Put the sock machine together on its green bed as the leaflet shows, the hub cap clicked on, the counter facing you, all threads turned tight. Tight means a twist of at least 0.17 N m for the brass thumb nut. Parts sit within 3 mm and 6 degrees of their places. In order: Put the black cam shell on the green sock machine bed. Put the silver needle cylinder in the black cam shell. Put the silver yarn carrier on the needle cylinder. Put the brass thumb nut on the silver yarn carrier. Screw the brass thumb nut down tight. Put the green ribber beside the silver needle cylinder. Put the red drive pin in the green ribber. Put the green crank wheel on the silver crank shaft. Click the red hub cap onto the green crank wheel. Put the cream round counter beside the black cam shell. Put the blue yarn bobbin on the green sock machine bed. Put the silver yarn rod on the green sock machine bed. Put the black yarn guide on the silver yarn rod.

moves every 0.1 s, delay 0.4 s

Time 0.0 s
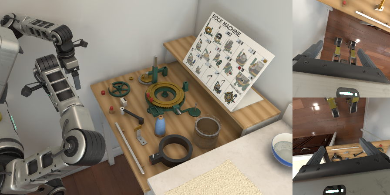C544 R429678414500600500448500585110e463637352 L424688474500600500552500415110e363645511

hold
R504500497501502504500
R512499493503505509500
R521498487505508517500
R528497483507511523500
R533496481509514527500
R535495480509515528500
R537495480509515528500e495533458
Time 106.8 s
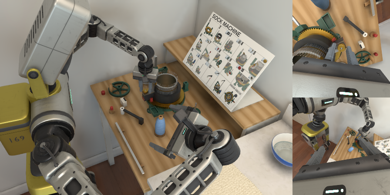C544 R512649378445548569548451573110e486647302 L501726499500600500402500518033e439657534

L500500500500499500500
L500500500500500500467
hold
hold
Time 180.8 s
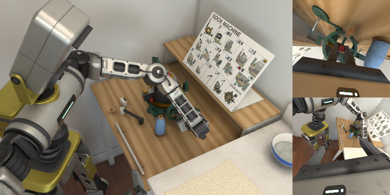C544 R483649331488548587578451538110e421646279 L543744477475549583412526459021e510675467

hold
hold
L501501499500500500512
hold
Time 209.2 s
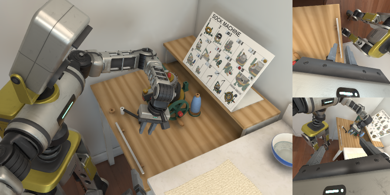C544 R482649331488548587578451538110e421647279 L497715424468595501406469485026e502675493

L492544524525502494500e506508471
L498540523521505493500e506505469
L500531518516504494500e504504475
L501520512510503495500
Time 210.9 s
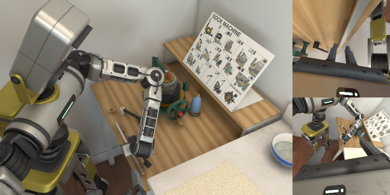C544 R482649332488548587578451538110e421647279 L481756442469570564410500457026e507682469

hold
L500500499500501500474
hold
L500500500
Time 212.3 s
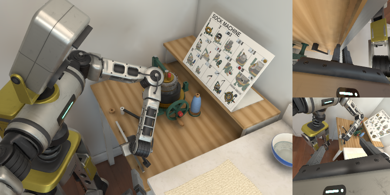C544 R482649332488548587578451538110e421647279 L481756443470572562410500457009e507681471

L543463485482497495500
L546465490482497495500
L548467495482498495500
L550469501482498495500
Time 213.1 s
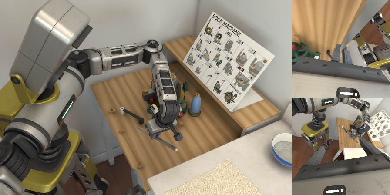C544 R482649331488548587578451538110e421647279 L512724428477596515412486454009e506661489

L540480522484496495500e489495517
L531485517488497496500e493498509
L520491511492499497500
L510495506
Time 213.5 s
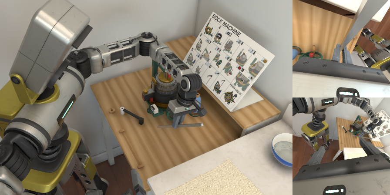C544 R482649332488548587578451538110e421647279 L534712433483598487413479455009e502658499

L503498502499500500500
hold
hold
hold
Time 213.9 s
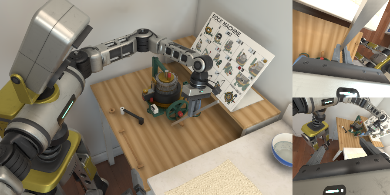C544 R482649332488548587578451538110e421647279 L548705440489594468414475456009e498658503

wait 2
Re499500500 Le500511499
Le500520498
Le501518497
Le500517497
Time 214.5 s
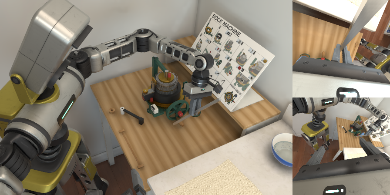C544 R482649332488548587578451538110e421647279 L549705440489594467414474456009e498658503

Le500518496
Le501518494
Le500521493
Le500520492
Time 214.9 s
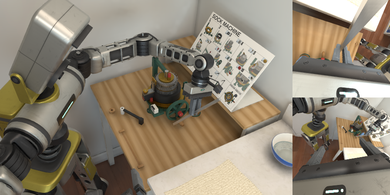C544 R482649332488548587578451538110e421647279 L549705440489594467414474456009e498664503

L500500499e501518491
L500500499e501518490
Le500515491
hold
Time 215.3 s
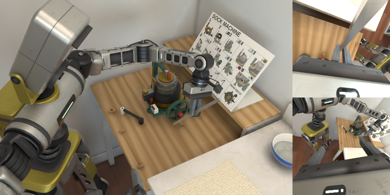C544 R482649332488548587578451538110e421647279 L549705440489594467414475456009e499672500

hold
hold
hold
L506496509497499499500
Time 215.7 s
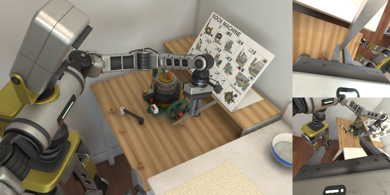C544 R482649331488548587578451538110e421647279 L549705440489594467414474456009e499679496

L513493519493497497500
L521489530488496496500
L525486538486495495500
L524485545485495494500
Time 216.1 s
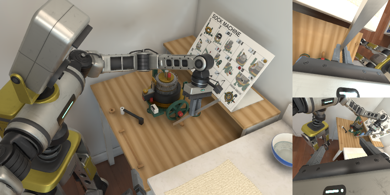C544 R482649331488548587578451538110e421646279 L549705440489594466414474456009e499680496

L520486549486495494500
L515487552488494493500
L510489554490494492500
L504490555492495492500
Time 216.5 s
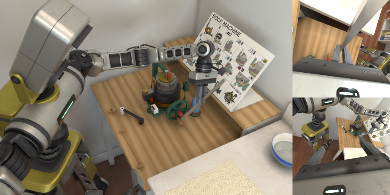C544 R482649332488548587578451538110e421646279 L559699454497586449415471456009e496678501

L499491556494496492500
L493493556497498491500
L489494556500500490500
L484494555503501489500
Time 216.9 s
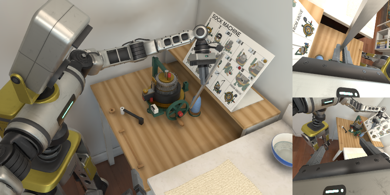C544 R482649332488548587578451538110e421646279 L565694478511575435416472454009e491675508

L481495552505503488500
L483497545506503489500
L486499535505503492500
L491506520503502496500
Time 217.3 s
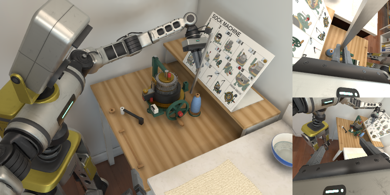C544 R482649332488548587578451538110e421646279 L562691503522570432413483453009e485672516

L497511507501501498500
L500509501
L500503500
hold
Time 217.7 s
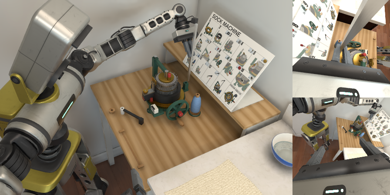C544 R482649332488548587578451538110e421646279 L555690521530571436410499457009e478669522

hold
hold
hold
hold
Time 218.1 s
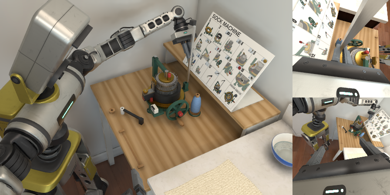C544 R482649332488548587578451538110e421646279 L555693522530571436410500457009e477669522

L499502502
L498505504
L498507505
L498507504
L498506502
L499504501
L500504500
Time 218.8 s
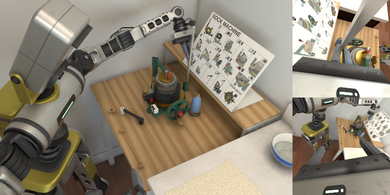C544 R482649332488548587578451538110e421646279 L555695523530571436410500457009e476670522

L500504500
hold
L500501500
hold
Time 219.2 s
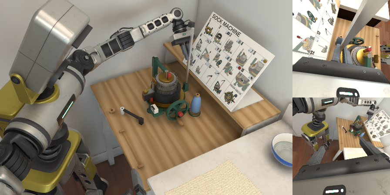C544 R482649332488548587578451538110e421646279 L554697524530571436410500457009e476670522

hold
L500507500e498499502
L500515500
L500517500
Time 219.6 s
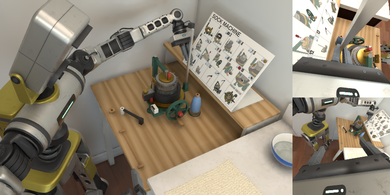C544 R482649332488548587578451538110e421646279 L554698524530571436410500457009e476671522

L500516500
L500513500
L500509500
L500504500
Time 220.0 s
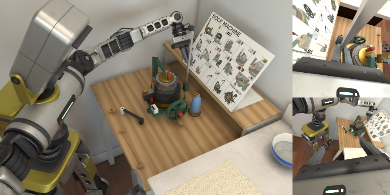C544 R482649331488548587578451538110e421647279 L554702524530571436410500457009e475671523

hold
hold
L500503500500500501512
hold
